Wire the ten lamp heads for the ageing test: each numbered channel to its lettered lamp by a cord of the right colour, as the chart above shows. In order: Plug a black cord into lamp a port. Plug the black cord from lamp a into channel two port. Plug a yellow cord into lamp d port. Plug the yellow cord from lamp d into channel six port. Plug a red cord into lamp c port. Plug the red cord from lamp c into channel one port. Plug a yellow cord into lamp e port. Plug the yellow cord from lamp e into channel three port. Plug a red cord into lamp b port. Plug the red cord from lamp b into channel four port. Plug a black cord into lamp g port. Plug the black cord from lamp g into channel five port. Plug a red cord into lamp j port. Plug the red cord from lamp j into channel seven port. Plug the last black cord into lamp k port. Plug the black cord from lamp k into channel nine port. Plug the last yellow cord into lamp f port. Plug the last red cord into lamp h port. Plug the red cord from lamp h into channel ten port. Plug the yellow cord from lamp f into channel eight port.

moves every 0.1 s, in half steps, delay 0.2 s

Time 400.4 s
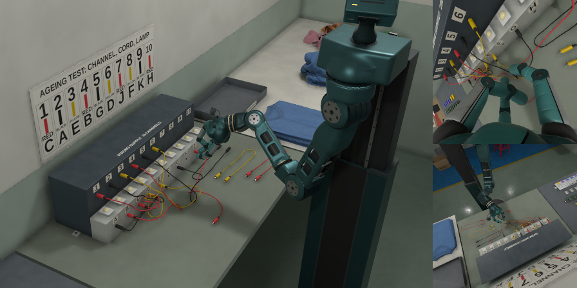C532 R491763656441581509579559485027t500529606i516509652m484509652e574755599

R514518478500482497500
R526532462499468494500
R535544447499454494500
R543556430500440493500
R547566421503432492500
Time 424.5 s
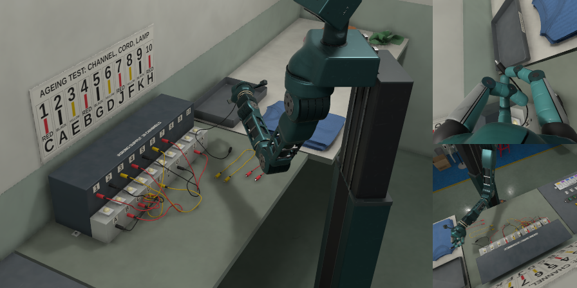C532 R529754745489552585500586448017t500529604i508505649m491505649e554749624

B500500501
B500500511
B500500528
R497498498 B500500545
B500500551
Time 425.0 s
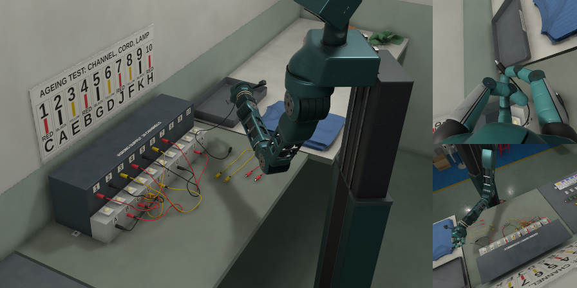C532 R527754744488552585501585448017t500529604i508505649m491505649e553749623

B500500544
B500500526
hold
R503502502
R503502502
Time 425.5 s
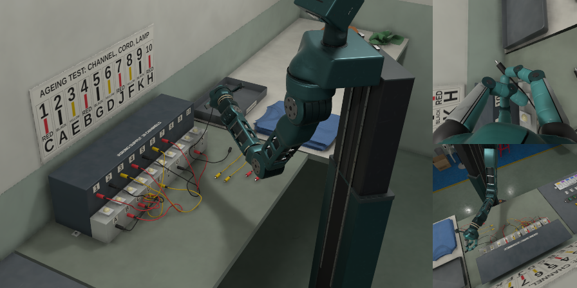C532 R505754734477552582508586449017t500529604i508505649m491505649e548749618

hold
hold
R500496500
R500486500
R500472500
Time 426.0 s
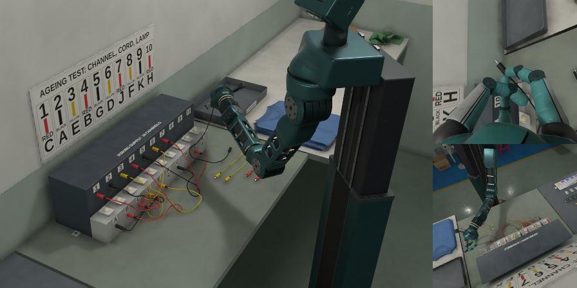C532 R506754734477552582508585449017t500529604i508505649m491505649e548749618

R500464500
R500464500
R500476500
hold
hold
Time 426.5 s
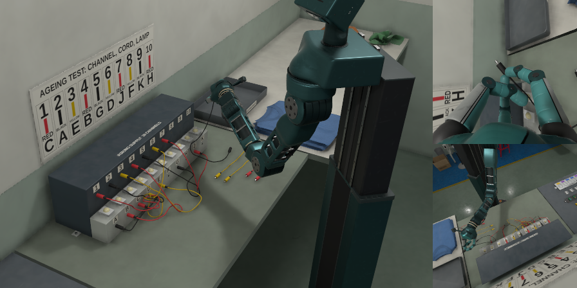C532 R506747734477552582508585449017t500529604i508505649m491505649e548748619

hold
B501500499
B510500490
B525499473
B539499457
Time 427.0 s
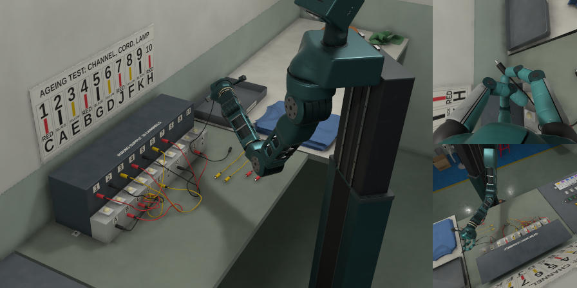C532 R506746734477552583508586449017t500529604i508505649m491505649e548748620

R491502498 B544498451
B539498457
B525499472
hold
R512496501
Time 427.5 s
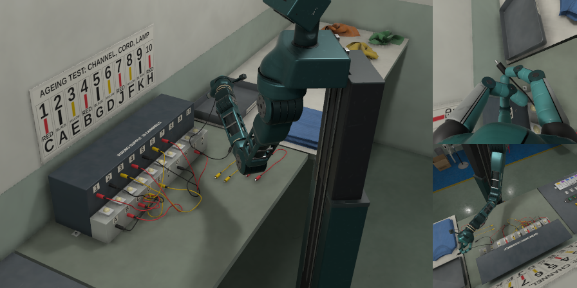C532 R509747742489552585501586448017t500529604i508505649m491505649e536748622

R507496498
hold
hold
R494502501
hold
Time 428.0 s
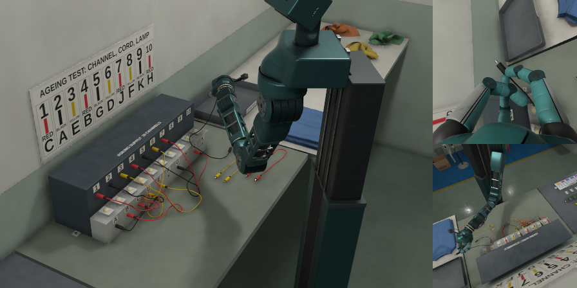C532 R510746742489552585500586448017t500529604i508505649m491505649e534748622

hold
hold
hold
R497512490505496494500
R498524479511492488500
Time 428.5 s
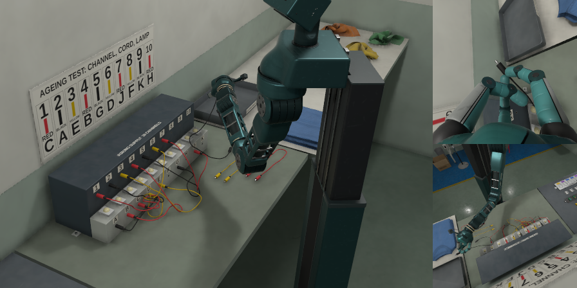C532 R510746742489552585500585448017t500529604i508505649m491505649e534748622

R502534471513488482500
R501534468512484481500
R501534468513482480500
R500532470512482481500
R499530474507482480500
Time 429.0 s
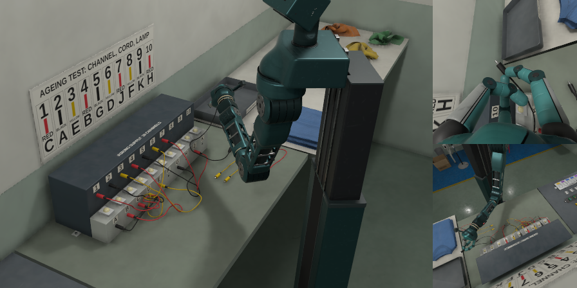C532 R509753736487545588515589457017t500529604i508505649m491505649e536752616

R500526477502482484500e513508480
R501524478500484483500
R500530477500484483500
R500522477500484483500
R499532472498476476500
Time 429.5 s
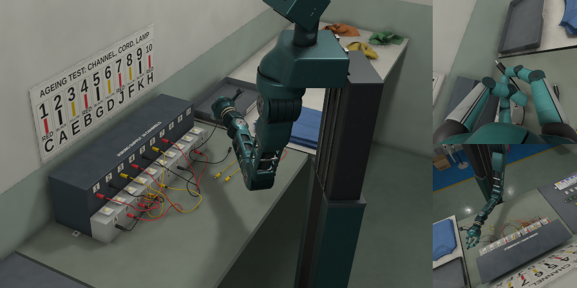C532 R509760730481543588535587465017t500529604i508505649m491505649e540755609

R498550456491466463500
R497562448482458451500
R497566445473460447500
R496566452467466447500
R492568461465474451500
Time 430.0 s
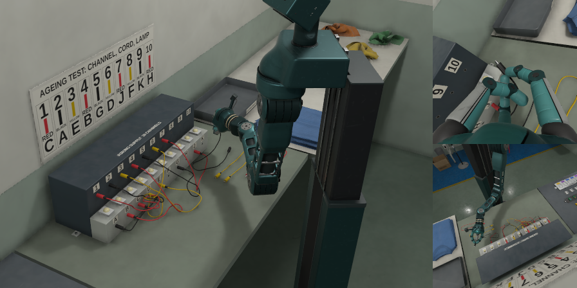C532 R508772719474557578568568473017t500529604i508505649m491505649e543756604

R488562476472482461500
R486552489482492477500
R487536498492496491500
R493518502
hold
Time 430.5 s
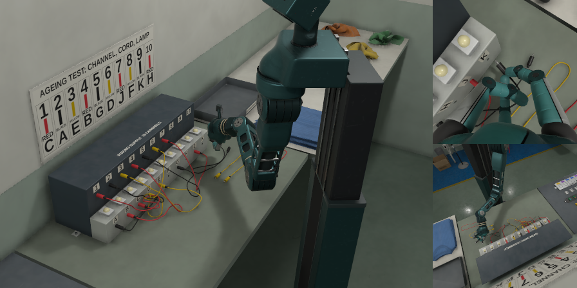C532 R506788712485580558590536474017t500529604i508505649m491505649e542755608

R500500500
hold
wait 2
R496502502502492501500
R492504504502484501500
R491504508502476504500
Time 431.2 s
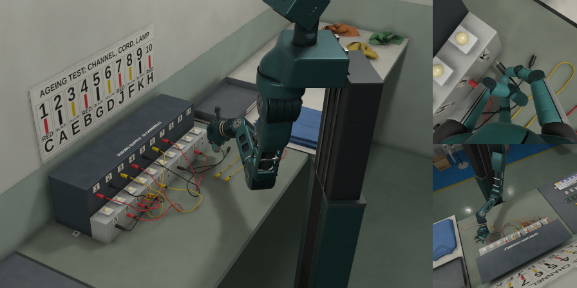C532 R505790712484580558590536474017t500529604i508505649m491505649e541755609

R490506510502472504500
R491514508502480504500
R494520505500490503500
R490516503
R489506504
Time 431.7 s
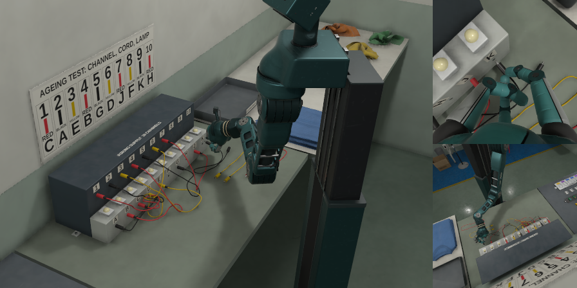C532 R503791714472578555592539492016t500529605i508505649m491505649e542753615

R488502506
R491500506
R492496504
R492496504
hold
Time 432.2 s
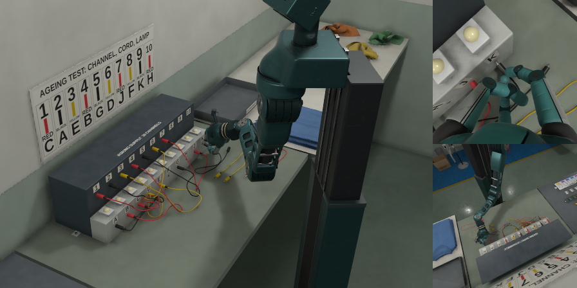C532 R501794714471579555592539493017t500529604i508505649m491505649e542752616

hold
hold
R492496504
R495498504
R503500500
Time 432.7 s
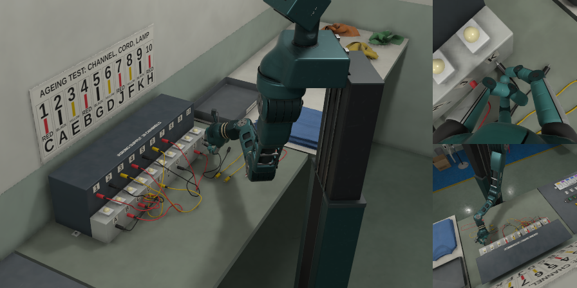C532 R501794714471579554592539492017t500529605i508505649m491505649e542752616

R508502496
R504502498
R496500502
R491500506
R491500506
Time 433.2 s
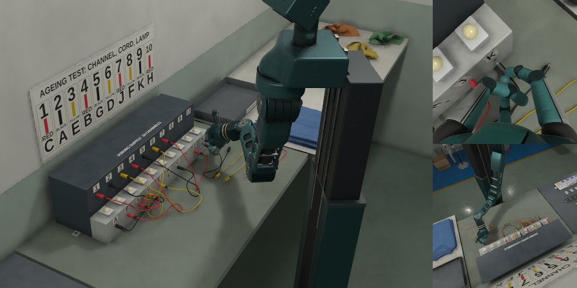C532 R501794714471578555592539493017t500529604i508505649m491505649e542752616

hold
hold
hold
hold
R499498502503494510500
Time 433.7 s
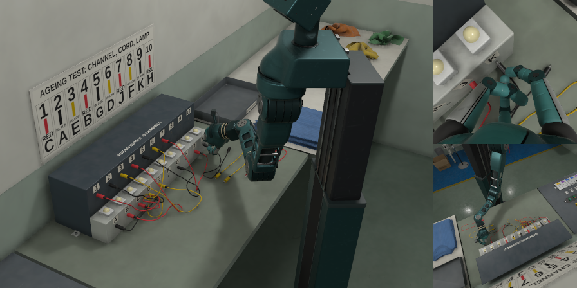C532 R501794715471579555592539492017t500529605i508505649m491505649e542752617

R500498500507488520500
R503496500510482530500
R506496499512478537500
R506496499512480537500
R504494501510484533500
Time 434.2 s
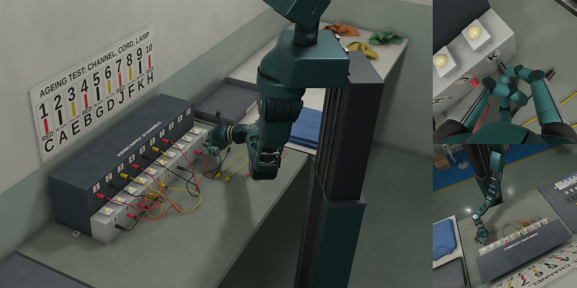C532 R501794714455571555585552502017t500529604i509505650m491505649e544751618

R495494504507488520500
R487494508
R480494510t500500502
R477496510t500500499
R477494510
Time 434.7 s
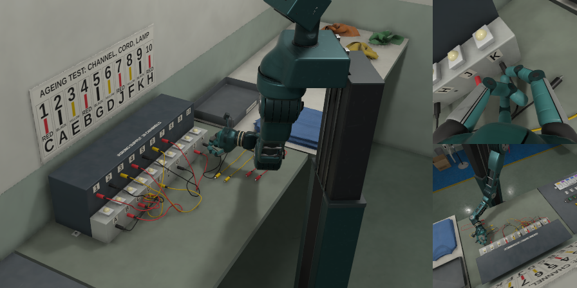C532 R501794715438558553573566514017t500529605i509505650m491505649e548747625

R480494510
R490498503
R501500498t500500501
R502500497
R501500498500500503500
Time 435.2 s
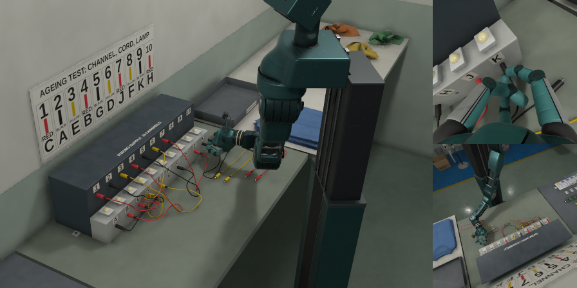C532 R500793715438557553573566514017t500529604i509505650m491505649e547747626

R501500498
Rt500500502
Ri502501498m497502498
Rt500500499i508505499m492505499
hold
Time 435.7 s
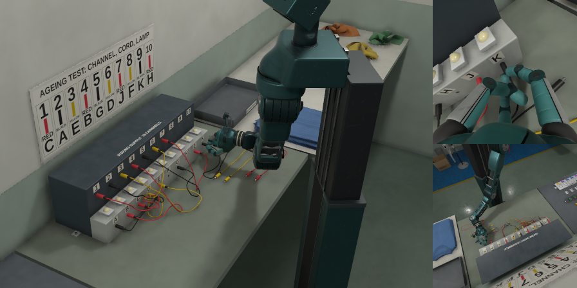C532 R500793715437557553573567515017t500529606i509505650m491505649e548747626

Ri510506500m491505499
Ri503502502m496502503
Ri499500503m500500504
Rt500500501i496498502m504498502
Rt500500502i497498502m503499503
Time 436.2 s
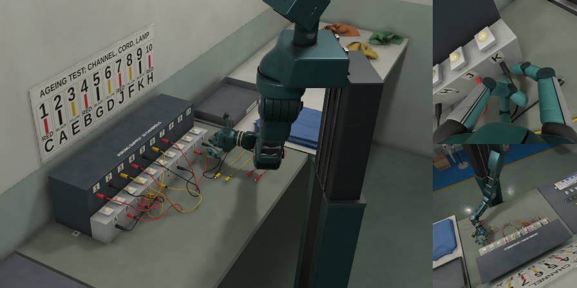C532 R501793715437557553573567514032t500529604i519511650m482510649e548747626

Rt500500502m501499502
hold
hold
R502476501
R505450504504502501500
R508418519511512506500
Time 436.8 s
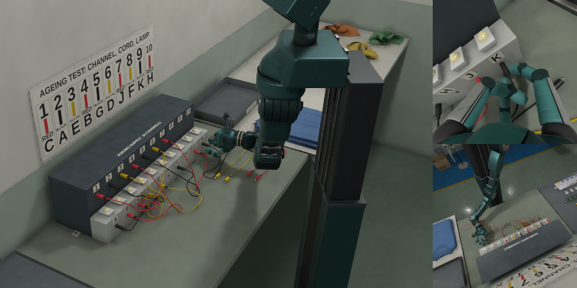C532 R501793715437557553573567514027t500530606i516509653m484509653e548747626

R508400536517524510500
R509384552522534517500
R513380560523542522500
R523386562520552530500
R533396560513560535500
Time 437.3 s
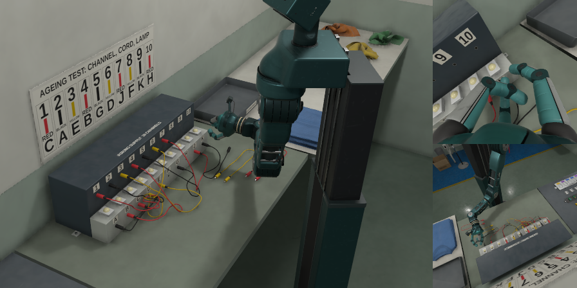C532 R503772722443546568570570511027t500529606i516509653m484509653e547750620

R544426548501564538500
R551458536489564542500
R552502521474560541500
R544536508466554535500
R527546498470538523500
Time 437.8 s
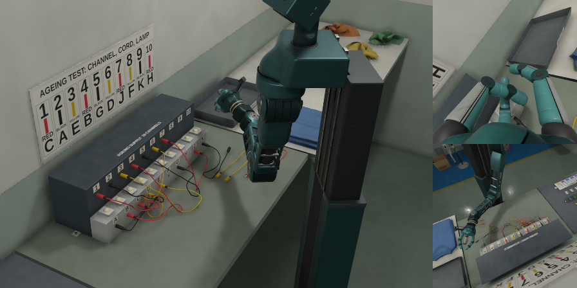C532 R513749736473530592545588485027t500529606i515509653m484509653e543752615

R510534493482520511500
R505518494492508504500
R502506497496504502500
hold
hold
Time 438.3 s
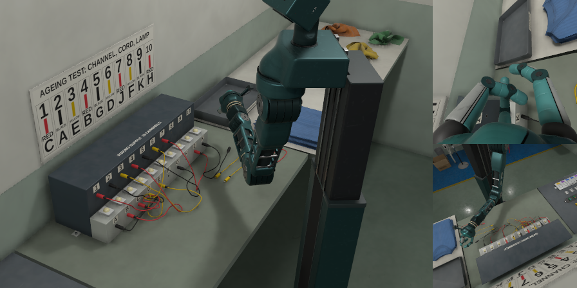C532 R519757737492544589521588458027t500530606i515509653m484509653e540753613

hold
hold
hold
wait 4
R501508496496504502500
R501522488489506502500
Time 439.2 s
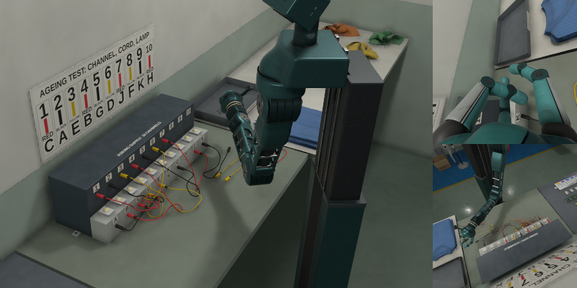C532 R519757737493545589520588457027t500529606i515509653m484509653e540753613

R498544476479510502500
R497564465468514503500
R495590454455518506500
R497606448450522510500
R500606447450522510500
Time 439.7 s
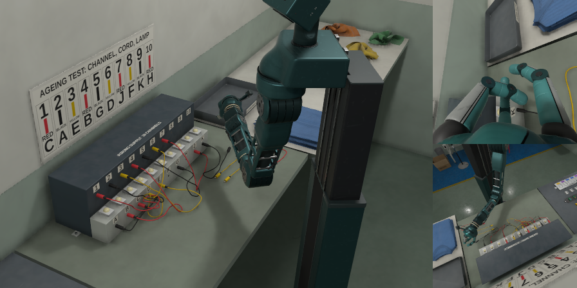C532 R519766732498556583515582444027t500530606i515509653m484509653e539754611

R499596452454520511500
R499570464466514509500
R500546477478510506500
R501524488488506503500
hold
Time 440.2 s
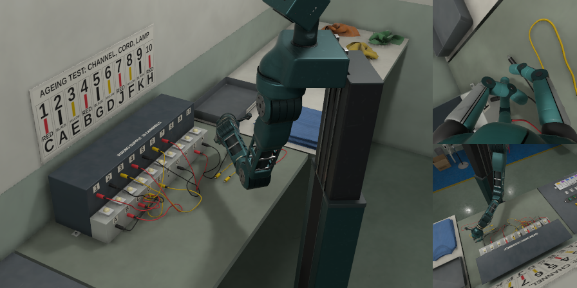C532 R519791719503584554497555416027t500529606i515509653m484509653e537754610

hold
R500500500
hold
hold
R502510504500508500500
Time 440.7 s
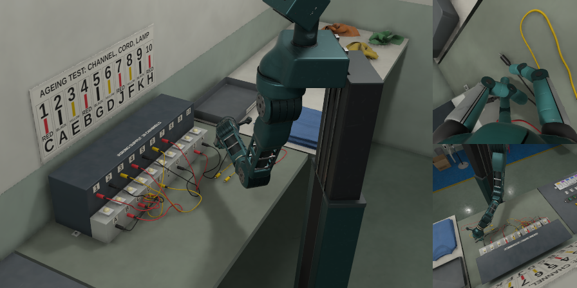C532 R519794718503587550494550414027t500529606i515509653m484509653e536754611

R503522510500516500500
R505530514500522500500
R504532515500524500500
R503532512500516500500
R502528507
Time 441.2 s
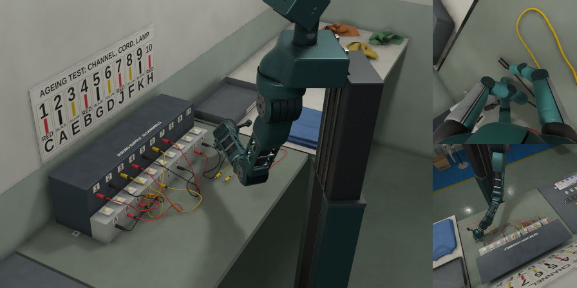C532 R520798719508587549486550414027t500530606i515509653m484509653e535752613

R502518501500502500500
hold
Ri502501501m499501501
hold
Ri492495500m509495500
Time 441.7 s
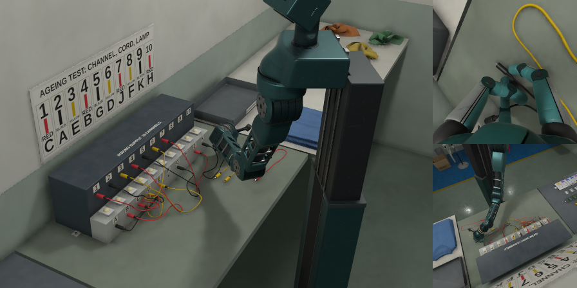C532 R521802721512586549479550416026t500530606i515508652m485509652e533750617

Ri484491491m516491491
Rm514492491
Ri493496495m507497495
Ri494497497m505498497
Ri495497498
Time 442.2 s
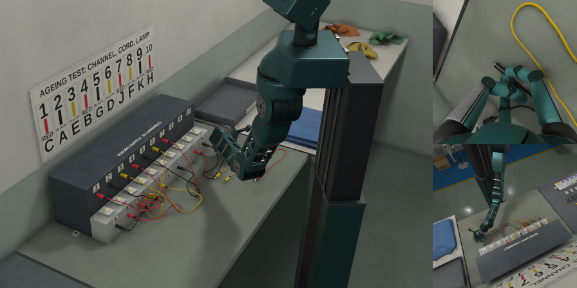C532 R521803721512587548479550416016t500529606i508505650m492505650e533750617

Rt500500498
hold
hold
hold
hold
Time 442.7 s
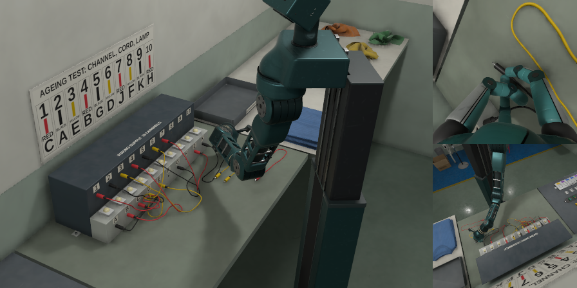C532 R521803721512587548479550416016t500529604i508505650m491505650e533750617

R500500500
R500498500
R500498500
R500494500
R500480500503500500500
R497464498507496500500i493496496m506496496
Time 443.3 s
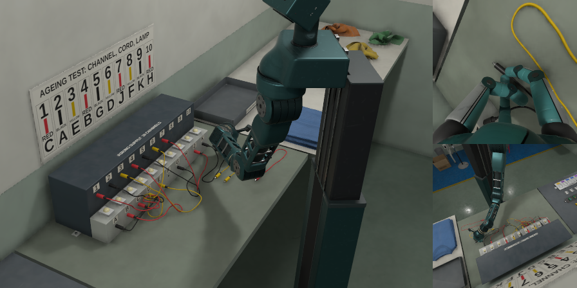C532 R521803721512587548479550416016t500529605i508505650m491505649e533750617

R490448490522486504500t500499499i492496495m508496495
R482434481537476508500i490495494m510495494
R476430472547464508500
R470434470548456509500t500500501
R476456475535464507500
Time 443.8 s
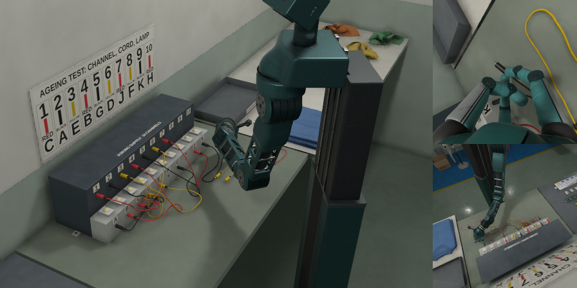C532 R517789718500574567489567427014t500528603i508504650m492505649e538756604

R484474485519476504500
R488484493510482500500
R489484494508484499500
R490486493507486500500
R492484491509486502500
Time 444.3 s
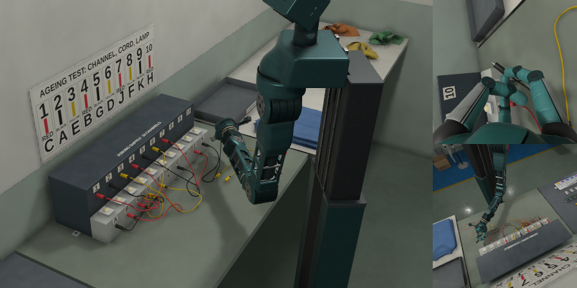C532 R512781715481560578503580439014t500529605i507504649m492504649e542758596

R492478494510486503500
R494478495510486503500
R488478493508480499500
R480474487506468495500
R473468482503458492500
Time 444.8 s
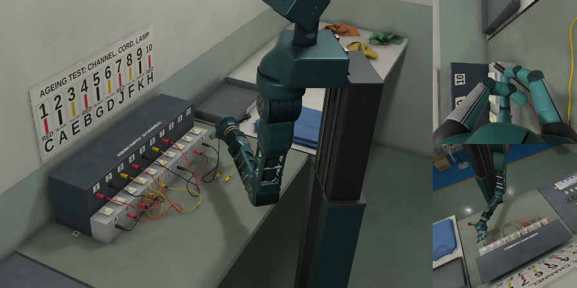C532 R509775713470553579510585447014t500529605i507504649m492504649e543759594

R467464480500450487500
R460464480494442481500
R454468481483440472500
R453470482475442464500
R450474487469450459500
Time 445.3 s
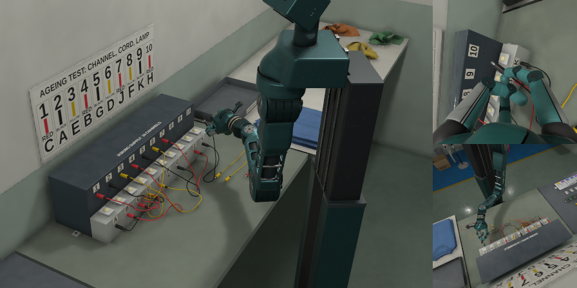C532 R501768708448559562539581456013t500529605i506504649m492504649e544758598

R446478495466460459500
R446486502471472468500
R453496509482486481500
R467502510
R482500507498498499500
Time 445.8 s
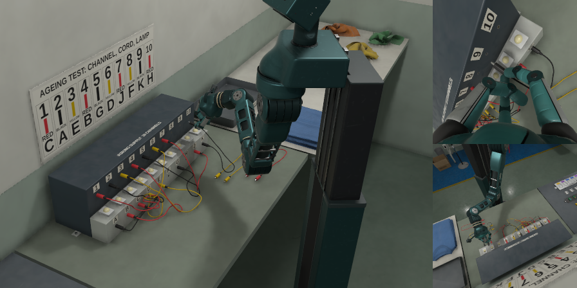C532 R488764706455585526575552459013t500529605i506504649m492504649e539749621

R494498501500498500500
hold
hold
hold
hold
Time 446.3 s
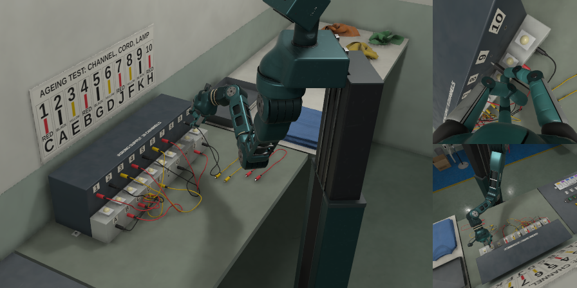C532 R485764707456587523577550459013t500529605i506504649m492504649e536746626

R500500500
hold
hold
hold
hold
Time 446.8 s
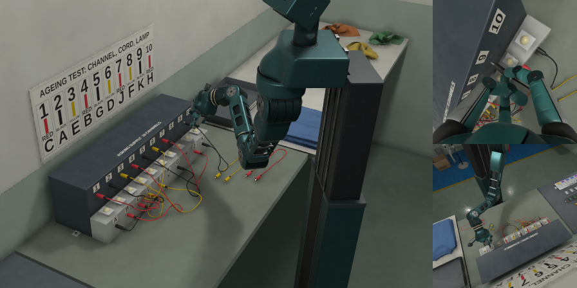C532 R485764707456587523576550459014t500529605i506504649m492504649e536746626

hold
hold
hold
hold
hold
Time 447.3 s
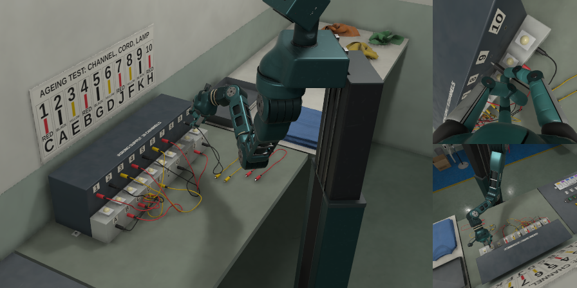C532 R485764707456587523576550459013t500529605i506504649m492504649e536746626

hold
hold
hold
R492500504496504492500
R485504506492508487500
